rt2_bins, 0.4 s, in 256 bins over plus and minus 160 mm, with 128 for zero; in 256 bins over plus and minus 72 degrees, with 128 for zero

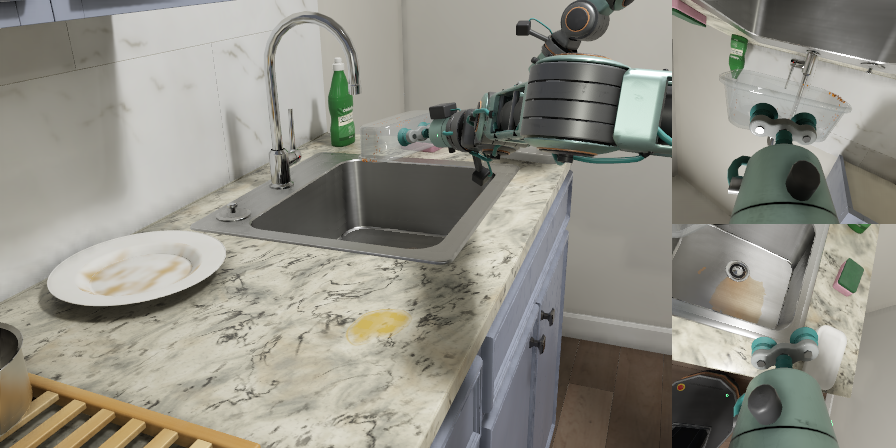R 592 -278 1076, 61 -3 -79, 44 -81 38, 40. L 724 -30 1062, 89 -42 -18, 42 91 -3, 0. Camera 333 1026 1340, 44 -82 -37, -89 -45 -7

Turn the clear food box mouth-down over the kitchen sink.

0 128 128 128 128 128 128 0 129 129 127 62 159 125 255
